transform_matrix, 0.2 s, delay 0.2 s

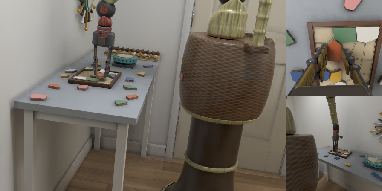R 551 -101 54, 1 0 -100, 97 -22 1, 35. Base. Camera 601 1467 457, -15 -94 -30, -99 13 10
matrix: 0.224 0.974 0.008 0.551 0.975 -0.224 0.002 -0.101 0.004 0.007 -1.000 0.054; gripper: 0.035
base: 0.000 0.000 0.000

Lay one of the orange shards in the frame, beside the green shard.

matrix: 0.220 0.976 0.005 0.551 0.976 -0.220 -0.001 -0.101 0.000 0.005 -1.000 0.040; gripper: 0.032
